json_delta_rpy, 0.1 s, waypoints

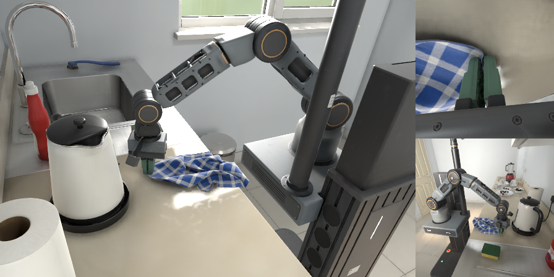R 149 528 13, 0 0 -100, 45 89 0, 4. Camera -525 713 557, 74 -40 -54, -44 -90 7

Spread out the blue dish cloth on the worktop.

{"arm": {"position": {"x": -0.2, "y": -0.2, "z": -2.6}, "rotation": {"roll": -0.2, "pitch": 0.1, "yaw": -0.7}, "grip": 0.07}}
